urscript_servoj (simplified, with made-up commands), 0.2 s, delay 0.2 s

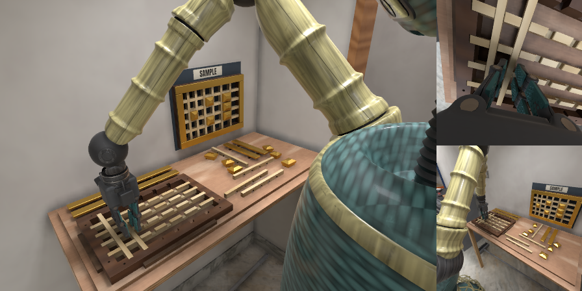R joints 142 1 32 111 -32 -42 64, 635 33 54, -1 -3 -100, -22 -98 3, 21. Torso joints 511. Camera 96 335 533, 55 -73 -41, -81 -59 -3
servoj([2.4858, 0.0090, 0.5622, 1.9417, -0.5593, -0.7302, 1.1207])
rq_move(207)
set_torso([0.511])

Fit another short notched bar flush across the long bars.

servoj([2.5209, 0.0771, 0.5435, 1.9647, -0.5749, -0.7658, 1.0854])
rq_move(195)
set_torso([0.512])
